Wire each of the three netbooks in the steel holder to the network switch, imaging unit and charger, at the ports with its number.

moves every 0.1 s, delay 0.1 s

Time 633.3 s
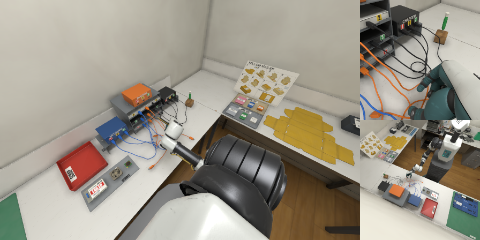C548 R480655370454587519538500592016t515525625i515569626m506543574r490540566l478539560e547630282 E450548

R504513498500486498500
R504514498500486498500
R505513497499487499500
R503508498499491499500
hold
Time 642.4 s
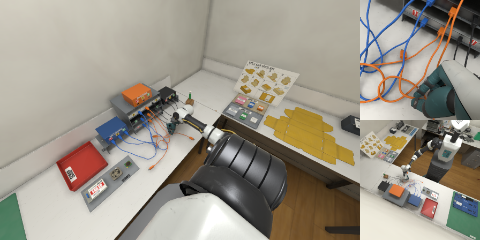C548 R484674374495593465421517558000t516540625i517553626m506544571r490540563l479539557e553614313 E450548

Rm500500497r500500497l501501498
R500497499m500500497l501501498
R500493499m500500497r500500497l500500498
R499490499m500500497l500500498
R499492499m500500497r500501497l500500498
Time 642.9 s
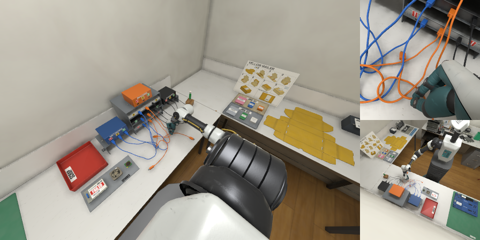C548 R484673374495594465421517558000t517540625i518551626m506544567r490540560l479540554e554613313 E450548

Rm500500497l500501498
hold
Rm500501498r499501499l500501499
hold
Rt499511496i500492497m500500502r500500501l500500501
Rt499501498i499502499m500499507l501498503
Rt499494499i498510500m500499508r500499506l500499504
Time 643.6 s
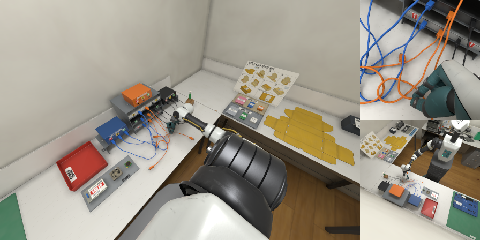C548 R484672374495593465421517558000t516539625i517551625m506544565r490541558l478541552e554613314 E450548

Rt499493499i498513500m500499507l500499504
Rt499494500i498511499m500500505
Rt500497500i499505499m500500502r500500502l500500502
Ri499500500m500501501r500500502
R500499499501500500500t500501500i500499500r500500502l501500502
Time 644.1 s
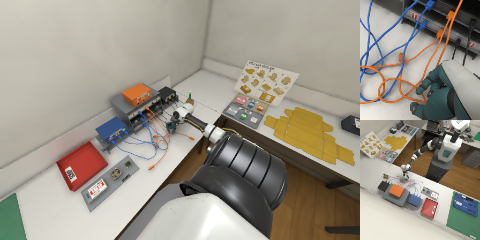C548 R484672374495593465421517558006t515532624i515562625m507543574r490540564l478539557e554613314 E450548

R501503500503500503500r500500502
R503508501505500507500i500499500
R503510501505500507500l500500501
R502509500504500506500
R500505499
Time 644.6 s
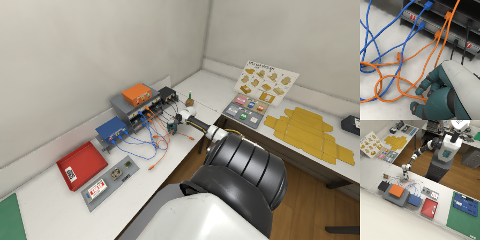C548 R485675375488595471419508559005t515533624i515561625m507544574r490540566l479539559e557612312 E450548

R499501498501500501500
hold
R499499499
hold
hold
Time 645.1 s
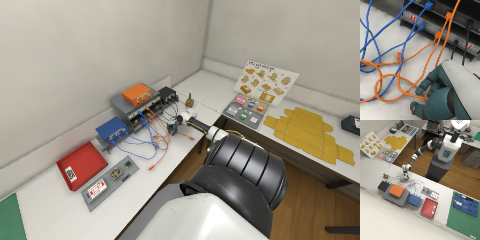C548 R485676375486595472419505559005t515533624i515561625m507544574r490540566l479539559e558613311 E450548

R499496499
R499494499t500504500i500496500
hold
Rt500504500i500496500
Rt500504500i500496500
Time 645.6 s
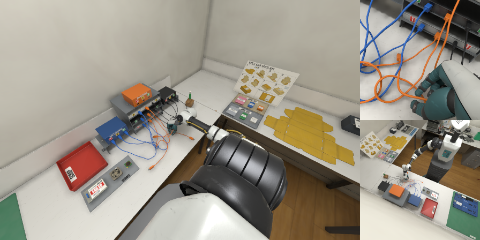C548 R485675375486595472419505559000t515536624i516557625m507544574r490540566l479539559e559612312 E450548

Rt500504500i501496500
Rt500504500i501495500
R499497500t500504500i501496500
R499494500t500504500i500495499
R499491499t500505500i501494499
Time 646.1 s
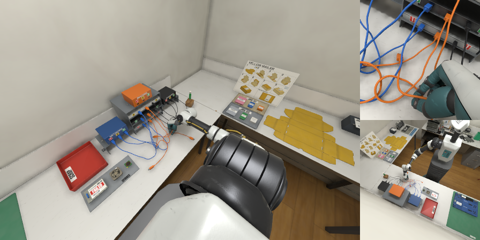C548 R485674375486595472419505559000t515541625i517552626m507544574r490540566l479539559e559612312 E450548

Rt500506500
R500496499
Rt500507497i500494498
Rt501514495i501488495m500500497r500500498l500500498
R500498498t502518493i503484493r500500497l501500497
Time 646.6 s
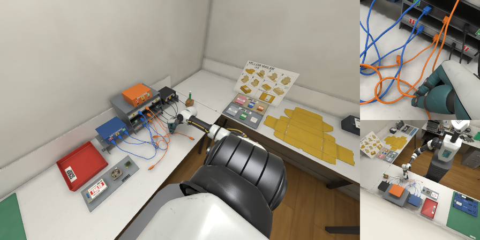C548 R485673375486595472419505559000t515541626i517551625m507544574r490540566l479539559e560611312 E450548

R504495496500501497500t502518494m500500497r500500497
R509491493499501494500i503484494m500500497r500500497l501501497
R512489492498501492500m500500497r500500497
R513488492498501492500m500500497r500500497l500500498
R513489492498501492500m500500497r500500497l500500498
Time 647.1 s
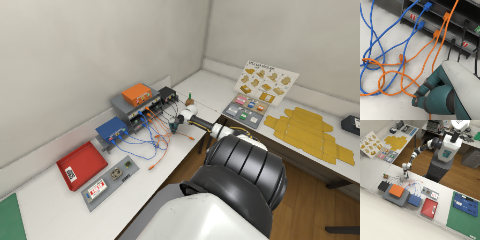C548 R489670372493595470421513560000t514542626i517551625m507544569r490540561l479540555e563608313 E450548

R513488492498501492500m500500497l500500498
R510483493498501490500m500500497r500501497l500501498
R506477495497501487500m500500497l500501498
R504474496496501486500m500501498
R504474496496501486500m500501498r500501499l500501499
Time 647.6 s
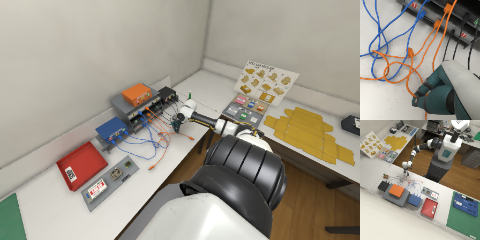C548 R495662369509594467426529561000t514542626i517551625m507544564r490541557l478541552e567603316 E450548

R505474496497501487500
R505473496497501487500r499502499
R503475497498500490500
R500477498499500493500
R500478498500500495500
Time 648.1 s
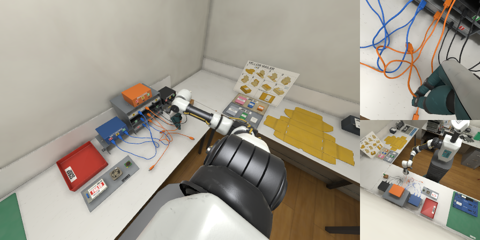C548 R498650368527588462435546560000t514542626i517551625m507545562r490543556l478542551e563602320 E450548

R500477498500500495500
R500477498500499495500
R500477498500499496500
R500478498500500496500
R500479498500500496500
